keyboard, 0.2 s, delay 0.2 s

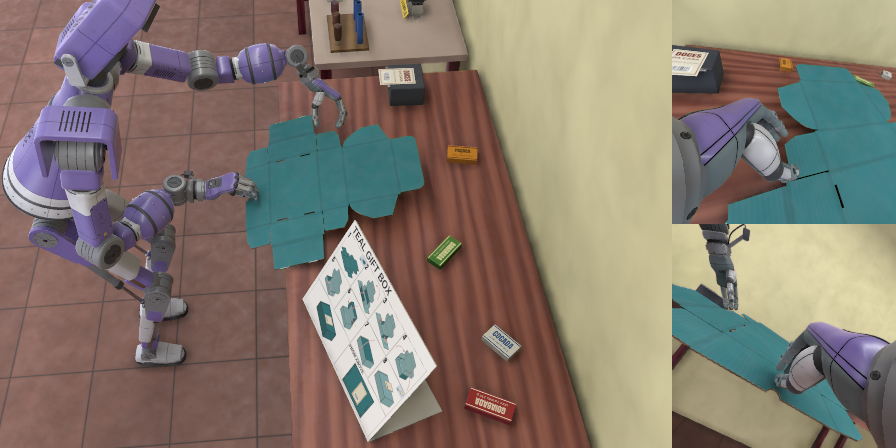R -279 1621 1392, 74 67 6, 66 -75 6, 6, tips 15 37 124, 21 58 125, 4 58 125, -12 59 122. L -55 1553 1612, -7 73 -67, -98 -17 -8, 50, tips 15 -14 124, 21 -79 125, 4 -79 125, -12 -80 122. Base. Camera 2399, -1 79 62, 100 2 0

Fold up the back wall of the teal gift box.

R> z3 L> a2 s16 k5 q1 j4 x1
